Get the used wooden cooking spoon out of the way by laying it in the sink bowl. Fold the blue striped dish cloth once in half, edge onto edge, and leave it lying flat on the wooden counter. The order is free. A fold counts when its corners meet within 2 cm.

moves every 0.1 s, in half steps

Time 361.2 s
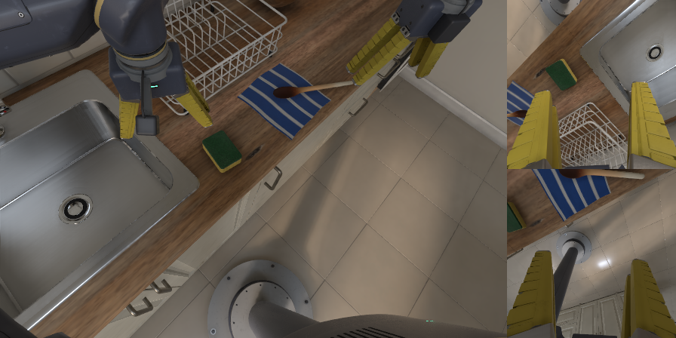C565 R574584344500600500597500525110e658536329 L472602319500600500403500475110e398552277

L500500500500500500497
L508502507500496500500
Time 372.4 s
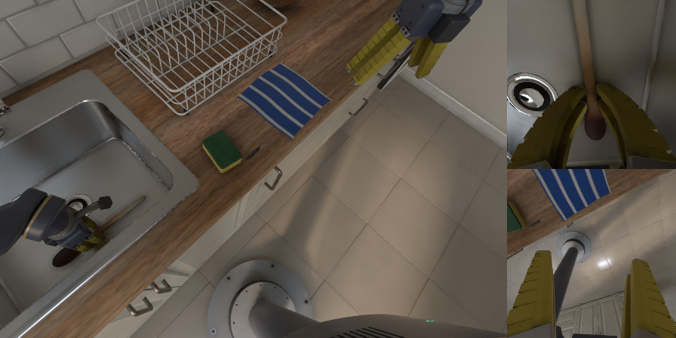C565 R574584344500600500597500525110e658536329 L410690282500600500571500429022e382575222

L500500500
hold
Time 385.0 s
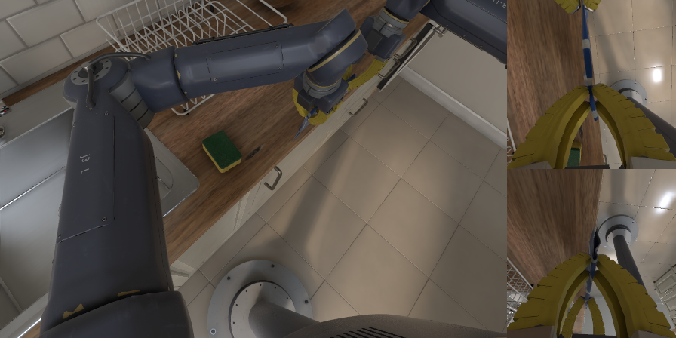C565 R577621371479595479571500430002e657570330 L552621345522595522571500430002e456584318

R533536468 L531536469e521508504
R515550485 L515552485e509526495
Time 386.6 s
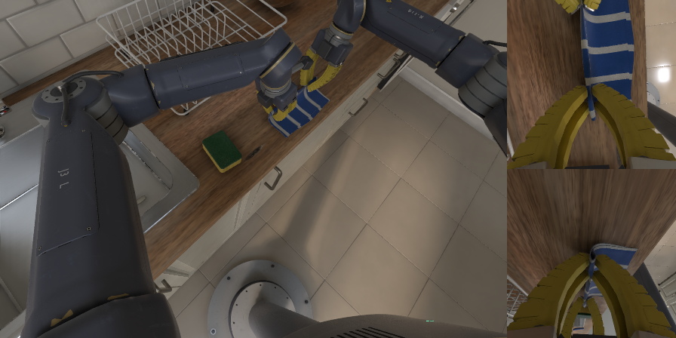C565 R558644390479595477571499430002e626579338 L533644364522595521571500429002e443589311

R479510521 L479512521
R490504510 L490506510
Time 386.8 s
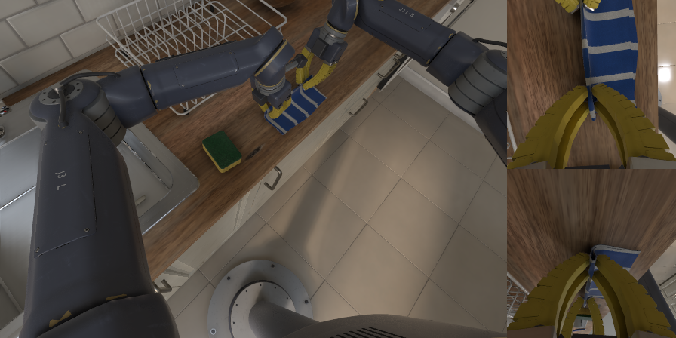C565 R556645392479595477571499430002e622579338 L530645367522595521571500429002e443590311

hold
R500500500
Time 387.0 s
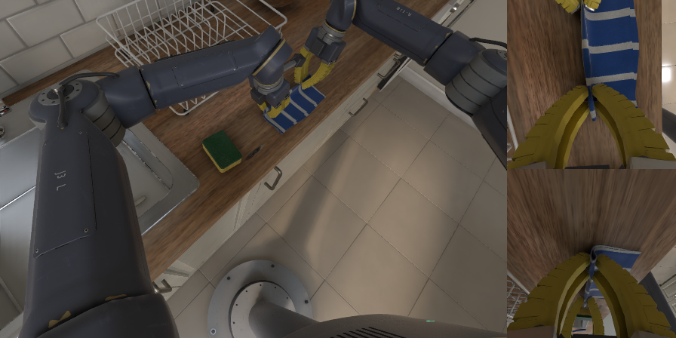C565 R555645393479595478571500430002e621579339 L530645367522595521571500429002e442590311

hold
hold
R500496500500502500524 L500496500500500500523
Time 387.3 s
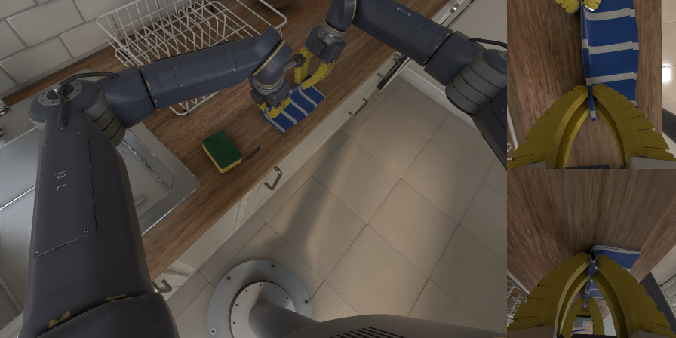C565 R555645393479595478571500430002e621579339 L530645367522595522571500430002e442590311

R500494500 L500494500
hold
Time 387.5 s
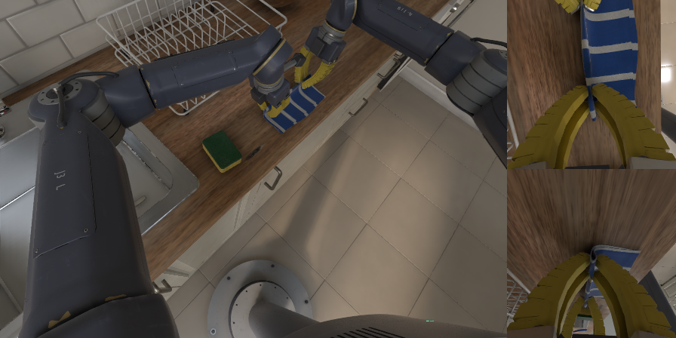C565 R555644393478595478571500429002e621579339 L530645367522595522571500430002e442589311

R498498501 L498498501
R492496507 L492496507
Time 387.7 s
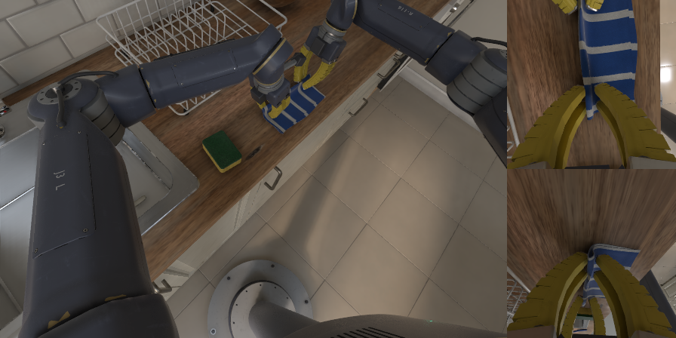C565 R555644393478595478571500429016e621579339 L530644367522595522571500430018e442589311

R486490512 L486490512
R482486517 L482486517
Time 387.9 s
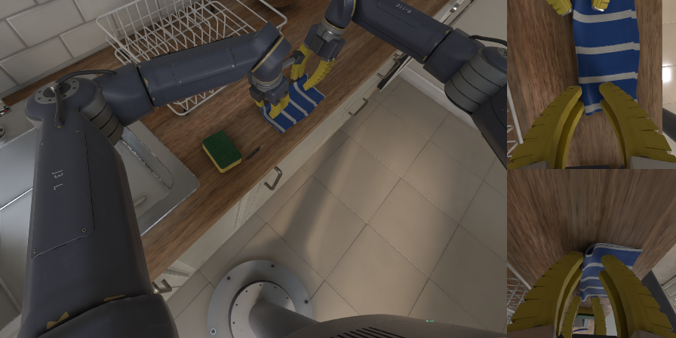C565 R554644394478595478571500429027e619578339 L529644368522595522571500430026e442589311

R483482519 L481482520
R485474515 L485474518
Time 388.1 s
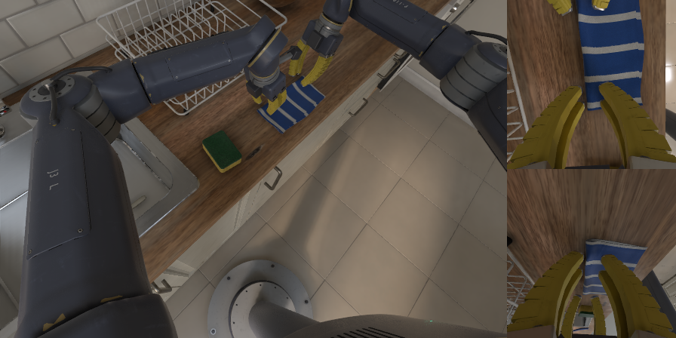C565 R552642396478595478571499429027e615577340 L526642370522595522571500430026e441587311

R490462510 L490462510
R498448505 L496448500500500500503
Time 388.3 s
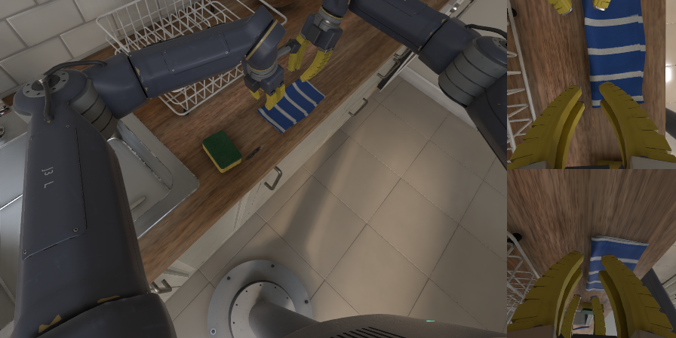C565 R551638397478595478571500429027e614574340 L525638372522595521571500430026e440585311

R508438502500498500528 L500438491500500500529
R522434502 L501434477
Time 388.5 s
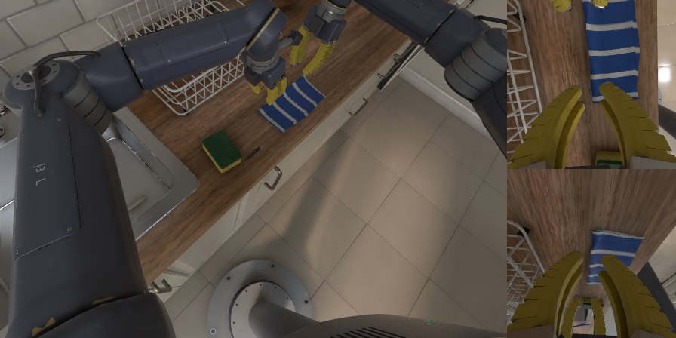C565 R552632398479595478571500430027e615570341 L525632371522595522571500429030e439581312

R536436498500500500540 L501436465500500500540
R543440499500500500540e546472500 L502440458500500500539
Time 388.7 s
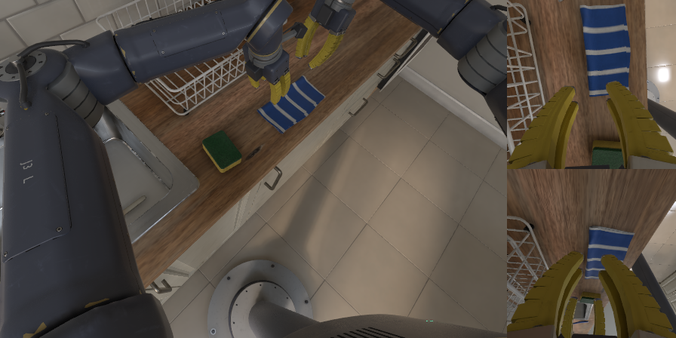C565 R555625397479595478571500430028e619566341 L525625367522595522571500430055e437577312

R543442499500500500540 L502442458500500500540
R537450500498500501540 L502450462500500500529
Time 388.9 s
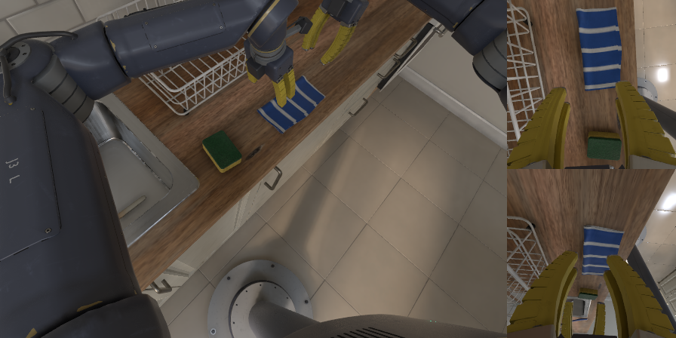C565 R559619397478595478571500430051e623564341 L525619363522595522571500430082e436574311

R532458500498500501540 L500458468498500501523
R523470501500500500540 L501470477
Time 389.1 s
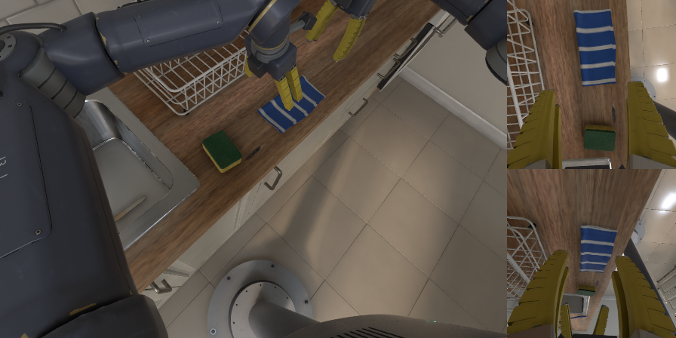C565 R563614397478595478571500430079e626561340 L525615359522595522571500430105e435571311

R516480500 L501480486e497494499
R506490499 L501490493
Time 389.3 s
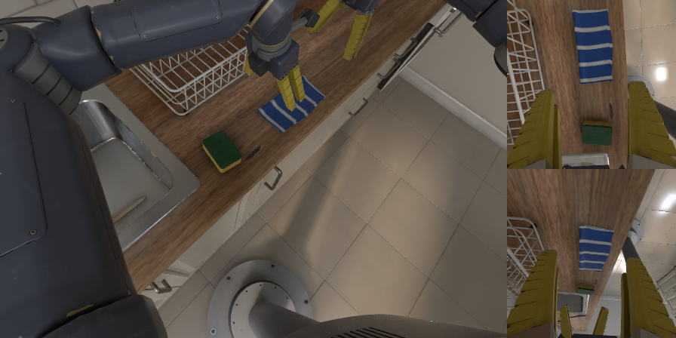C565 R565612397478595479571500430105e628559340 L525612358522595522571500430105e434570311

hold
hold
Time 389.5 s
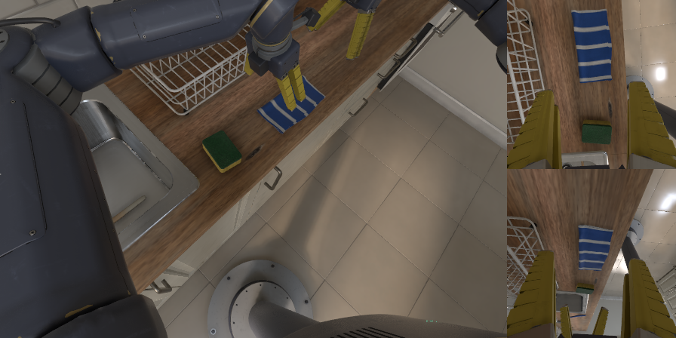C565 R565612397478595479571500430105e628559340 L525612357522595522571500430105e434570311

hold
hold
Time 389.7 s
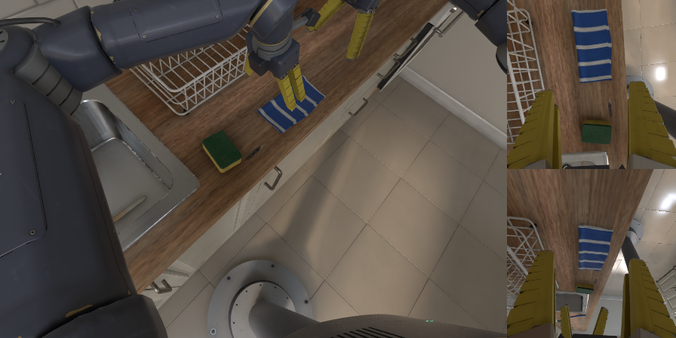C565 R565612397478595478571500430105e628559340 L525612357522595522571500430105e434570311

hold
hold
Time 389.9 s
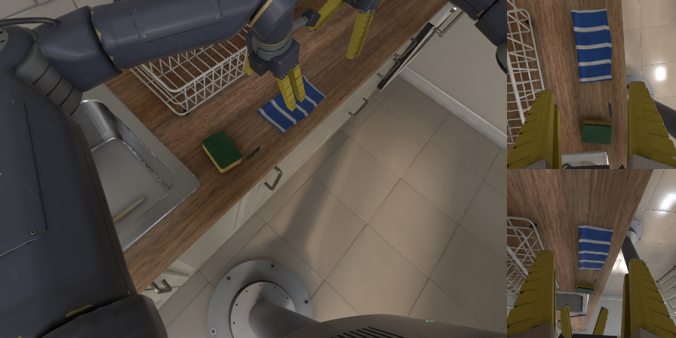C565 R565612397478595478571500430105e628559340 L525612357522595522571500430105e434570311

hold
hold
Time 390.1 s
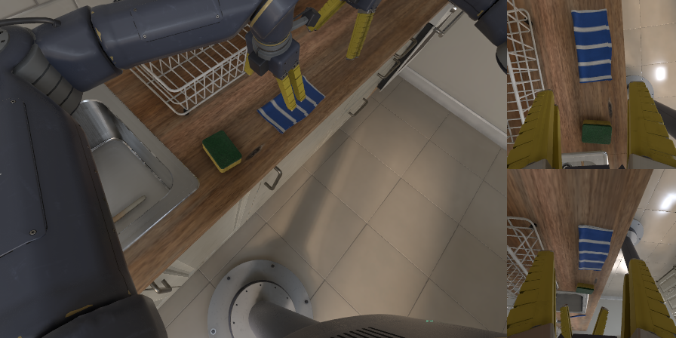C565 R565612397478595478571500430105e628559340 L525612357522595522571500430105e434570311

done
